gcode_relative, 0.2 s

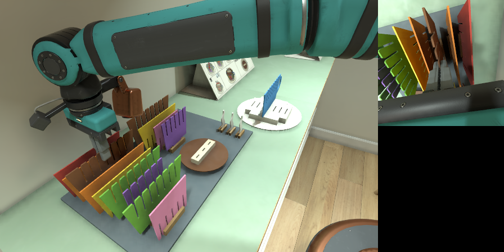R 836 127 123, 0 0 -100, 97 -24 0, 2. Camera 502 420 462, 31 -76 -57, -94 -34 -5

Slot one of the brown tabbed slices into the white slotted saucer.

G91 G1 X-0.1 Y-0.2 Z44.7 A0.0 B0.0 C0.0 S0.1
